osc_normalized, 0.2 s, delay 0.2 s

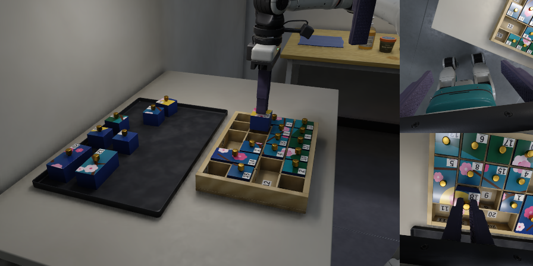R 309 -450 107, 0 -1 -100, 51 86 -1, 12. L 301 -53 362, 0 0 -100, 0 -100 0, 128. Base. Camera 614 337 484, -16 -86 -48, -98 18 -1

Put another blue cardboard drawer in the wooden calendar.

[0.000, -0.001, -0.025, 0.019, 0.003, 0.001, 1.00, 0.000, 0.000, 0.000, 0.000, 0.000, 0.000, -1.00, 0.000, 0.000, 0.000]
